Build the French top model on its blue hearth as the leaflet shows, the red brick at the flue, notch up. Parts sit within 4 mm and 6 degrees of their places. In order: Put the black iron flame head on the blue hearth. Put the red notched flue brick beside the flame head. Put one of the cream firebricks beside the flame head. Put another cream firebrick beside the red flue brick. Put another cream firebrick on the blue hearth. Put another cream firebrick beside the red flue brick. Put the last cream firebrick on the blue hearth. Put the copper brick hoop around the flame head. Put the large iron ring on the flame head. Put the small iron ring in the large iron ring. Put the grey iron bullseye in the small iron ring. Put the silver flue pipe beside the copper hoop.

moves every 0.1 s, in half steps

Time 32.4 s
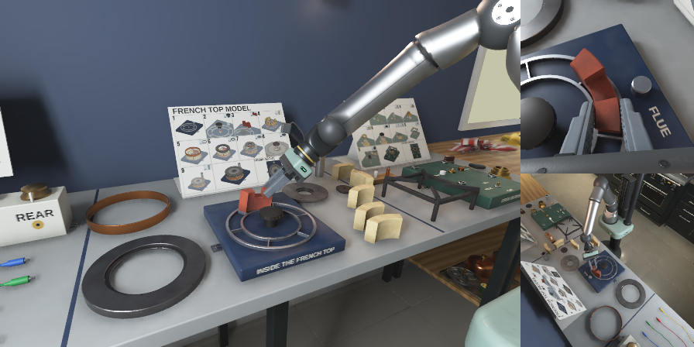C520 R504575419429570493489498599025e603478381

R490506487
R493506489
R498506493
R499506494
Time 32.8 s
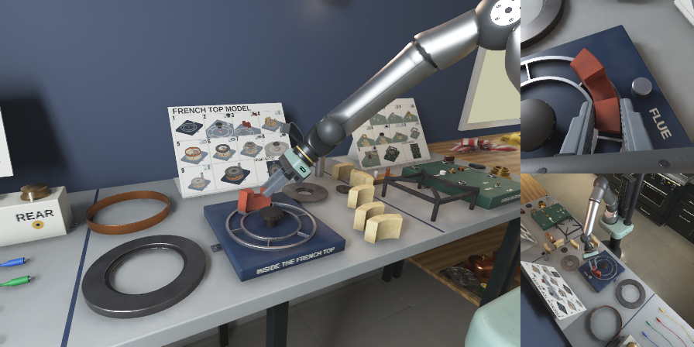C520 R503575419429570493489499599025e602479381

R500506497
R501506498498500499500
R500506500498502499500
R502506501
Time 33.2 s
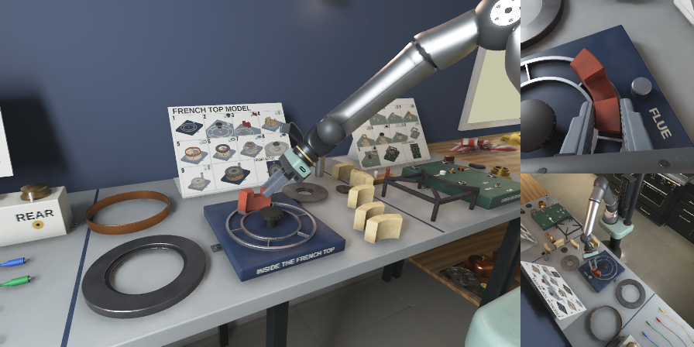C520 R503575419429570493489499599025e602479381

R502504501498502499500
R499504502
hold
hold
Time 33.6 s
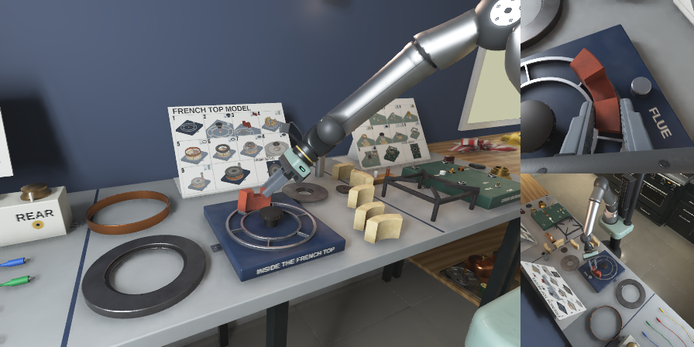C520 R503575419429570493490500600025e602479381

R497506500
R496504502
R495504504
R494504505
R494504505
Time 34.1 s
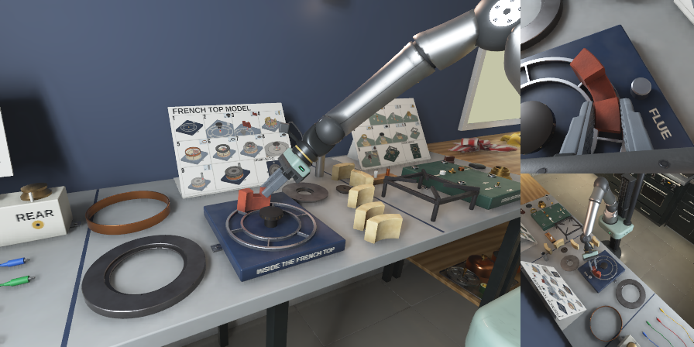C520 R503575419430571492490500599025e602479381

R492504507
R493504509
hold
R497506508503500500500
